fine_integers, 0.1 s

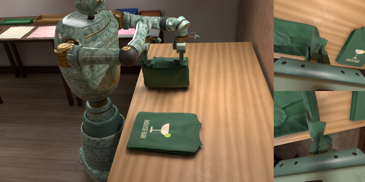R 324 102 222, 1 -4 -100, 30 -95 4, 7. L 519 159 221, 2 -4 -100, 29 -96 5, 7. Base. Camera 990 -1181 993, -42 72 -56, 89 44 -10
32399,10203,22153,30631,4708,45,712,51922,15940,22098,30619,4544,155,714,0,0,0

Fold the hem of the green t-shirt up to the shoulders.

31736,12518,24423,30752,4724,6,425,51215,18262,24372,30753,4556,77,481,-9,7,2
